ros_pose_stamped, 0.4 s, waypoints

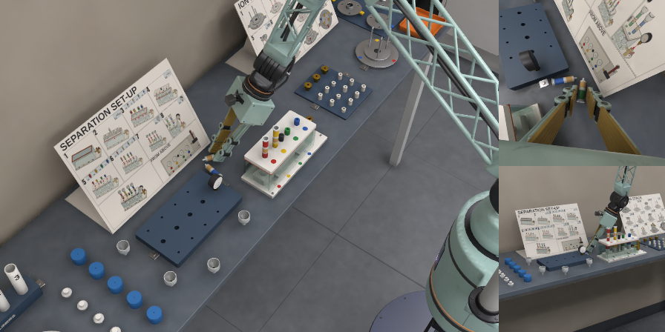R 827 134 29, 25 42 -87, 86 -52 0, 26. Camera 30 1064 1492, 37 -50 -78, -80 -60 1
pose: {position: {x: 0.8268, y: 0.1342, z: 0.0292}, orientation: {x: -0.842, y: -0.475, z: -0.221, w: 0.126}}
gripper: {position: 0.0258}

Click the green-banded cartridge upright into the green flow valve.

pose: {position: {x: 0.8271, y: 0.1347, z: 0.0286}, orientation: {x: -0.842, y: -0.475, z: -0.222, w: 0.126}}
gripper: {position: 0.0000}
